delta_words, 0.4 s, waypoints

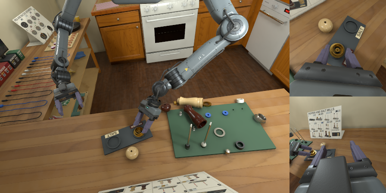R -383 499 451, 45 18 -87, -89 0 -46, 78. L -90 640 423, -52 71 -47, -67 0 74, 52. Base. Camera 686, -8 71 70, 99 11 0

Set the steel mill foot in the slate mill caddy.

R right 0 tipaway 0 L right 142 up 59 away 16 tipaway 3 ccw 8 tipleft 4 open 5 B500500500
